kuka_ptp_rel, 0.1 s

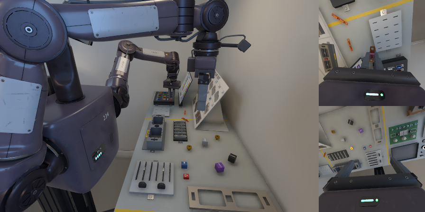R joints 166 -13 -139 70 -21 91 -159, 437 80 355, 0 0 -100, 0 -100 0, 110. L joints 17 129 -43 86 -70 38 -28, 259 664 104, 0 -1 -100, -98 19 0, 14. Torso joints 623. Base. Camera 421 -371 536, -21 88 -43, 97 23 -2

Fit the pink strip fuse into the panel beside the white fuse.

L: PTP_REL {A1 -3.41, A2 -1.41, A3 0.34, A4 -5.95, A5 -0.20, A6 1.89, A7 -0.52}
L: GRIP(0.4)
